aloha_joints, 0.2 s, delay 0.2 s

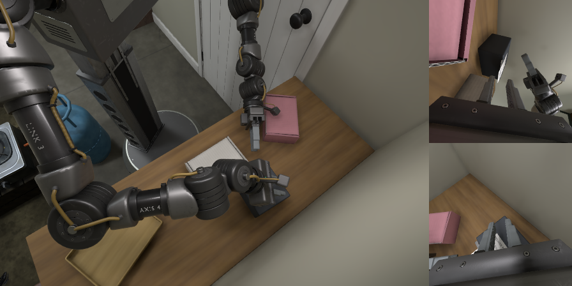R joints 41 39 -49 94 -41 -36 73, 646 -219 141, 64 32 -70, 44 -90 0, 22. L joints 42 16 -88 75 7 5 137, 543 -104 91, 40 -89 -21, 9 -19 98, 26. Torso joints 848. Base. Camera 528 -435 767, -15 39 -91, 91 40 2
[0.736, 0.271, -1.536, 1.309, 0.124, 0.088, 2.395, 0.24, 0.715, 0.675, -0.859, 1.643, -0.709, -0.626, 1.271, 0.20, 0.848, 0.000, 0.000, 0.000]

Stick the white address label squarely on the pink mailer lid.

[0.742, 0.143, -1.521, 1.120, 0.107, 0.156, 2.387, 0.24, 0.714, 0.676, -0.859, 1.641, -0.708, -0.623, 1.269, 0.20, 0.848, 0.000, 0.000, 0.000]
